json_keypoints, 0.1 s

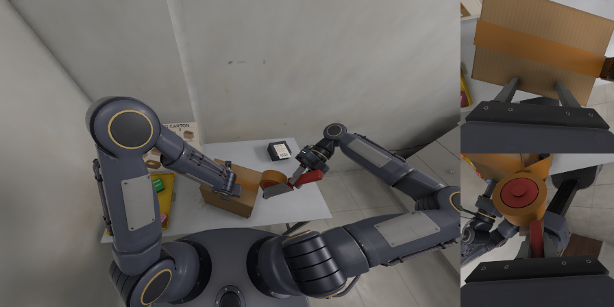R 300 -258 344, -54 62 -56, -33 -77 -54, 22. L 333 -7 208, 26 -6 -97, -22 -98 0, 80. Base. Camera 47 -5 867, 61 -2 -79, -4 -100 0
{"right": {"points": [365.3, -333.2, 411.8, 307.1, -242.2, 355.6, 293.5, -274.6, 332.9]}, "left": {"points": [302.3, -0.4, 323.4, 322.0, -55.9, 207.5, 343.9, 41.6, 207.6]}, "base": [0.0, 0.0, 0.000]}

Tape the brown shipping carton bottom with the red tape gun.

{"right": {"points": [364.6, -333.5, 412.7, 302.9, -250.4, 351.1, 296.4, -265.8, 340.1]}, "left": {"points": [302.6, -0.6, 318.0, 321.8, -56.3, 202.1, 343.7, 41.2, 202.0]}, "base": [-0.1, -0.1, 0.000]}
